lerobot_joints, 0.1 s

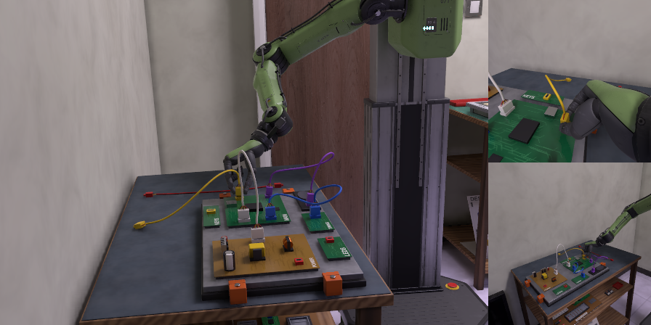R joints -28 62 94 -52 138, 384 -596 840, 53 -7 -85, 0 -100 8, 6, tips 19 31 124, 18 59 126, 7 45 62, -10 43 56. Torso joints 740. Base. Camera 1671 -613 1271, -96 3 -27, 4 100 -5
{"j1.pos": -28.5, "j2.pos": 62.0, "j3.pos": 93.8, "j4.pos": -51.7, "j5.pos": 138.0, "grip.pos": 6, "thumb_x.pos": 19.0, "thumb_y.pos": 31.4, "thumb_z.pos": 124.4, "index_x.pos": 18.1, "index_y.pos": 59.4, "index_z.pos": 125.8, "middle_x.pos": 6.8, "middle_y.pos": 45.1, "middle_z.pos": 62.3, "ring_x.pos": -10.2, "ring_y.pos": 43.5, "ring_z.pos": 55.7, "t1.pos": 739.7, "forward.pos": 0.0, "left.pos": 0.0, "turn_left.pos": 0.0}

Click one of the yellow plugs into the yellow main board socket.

{"j1.pos": -26.3, "j2.pos": 59.9, "j3.pos": 93.9, "j4.pos": -54.8, "j5.pos": 136.8, "grip.pos": 0, "thumb_x.pos": 20.1, "thumb_y.pos": 49.4, "thumb_z.pos": 118.4, "index_x.pos": 18.7, "index_y.pos": 39.6, "index_z.pos": 117.6, "middle_x.pos": 6.8, "middle_y.pos": 45.2, "middle_z.pos": 62.3, "ring_x.pos": -10.2, "ring_y.pos": 43.5, "ring_z.pos": 55.7, "t1.pos": 739.5, "forward.pos": 0.0, "left.pos": 0.0, "turn_left.pos": 0.0}
